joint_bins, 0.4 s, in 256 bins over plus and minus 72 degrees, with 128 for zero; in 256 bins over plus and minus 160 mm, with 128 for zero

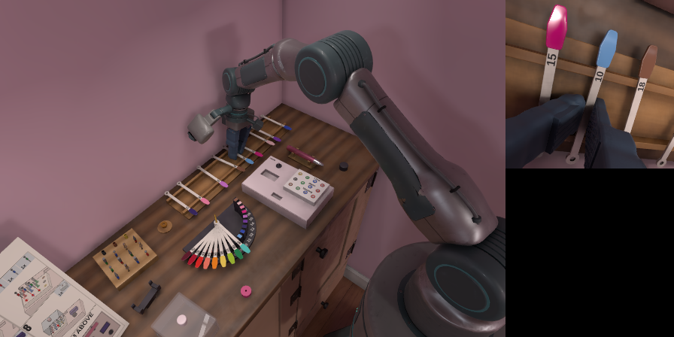R joints 12 56 69 15 58 -23, 707 -92 18, 0 22 -97, -4 97 22, 7. Torso joints 217. Camera 112 413 768, 49 -48 -73, -74 -67 -6

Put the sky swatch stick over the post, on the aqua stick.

128 127 128 128 129 128 12 128
